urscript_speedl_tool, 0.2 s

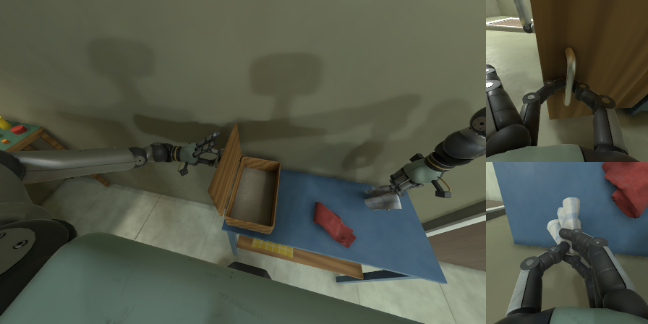R 578 534 297, 0 100 1, -100 0 3, 0, tips 0 -5 142, 23 -2 145, 0 10 149, -23 -4 145. L -88 476 399, 100 7 -4, -7 100 2, 3, tips 0 11 145, 23 -103 129, 0 -9 146, -23 -101 131. Base. Camera 728, 0 78 62, 100 0 0

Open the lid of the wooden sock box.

speedl(in_tool([-0.061, 0.190, -0.060, -0.04, 0.02, -0.59]), a=5) # right
rq_move(255) # right
set_thumb([0.000, -0.004, 0.005]) # right
set_index([0.000, 0.006, 0.004]) # right
set_middle([0.000, 0.006, 0.004]) # right
set_ring([0.000, 0.007, 0.000]) # right
speedl(in_tool([0.000, 0.000, 0.000, 0.00, 0.00, 0.00]), a=5) # left
rq_move(251) # left
set_thumb([0.000, 0.000, 0.000]) # left
set_index([0.000, 0.000, 0.000]) # left
set_middle([0.000, 0.000, 0.000]) # left
set_ring([0.000, 0.000, 0.000]) # left
set_base([0.000, 0.000, 0.00])
